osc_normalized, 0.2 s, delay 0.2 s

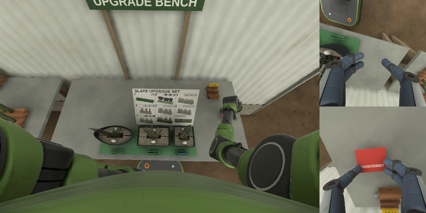R 500 -486 53, 11 -2 -99, -2 100 -2, 50, tips 0 -34 145, 12 33 147, -12 33 147. L 147 502 269, 16 2 -99, -17 99 -1, 40, tips 0 29 146, 12 -28 146, -12 -28 147. Base. Camera 95 -1 995, 43 1 -90, 2 -100 0

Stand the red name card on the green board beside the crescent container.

[0.032, 0.175, 0.285, -0.013, -0.289, -0.071, 0.44, 0.000, 0.000, 0.000, 0.000, 0.000, 0.000, 0.000, 0.000, 0.000, -0.002, 0.002, -0.001, 0.000, 0.000, 0.000, 0.36, 0.000, 0.000, 0.000, 0.000, 0.000, 0.000, 0.000, 0.000, 0.000, 0.000, 0.000, 0.000]
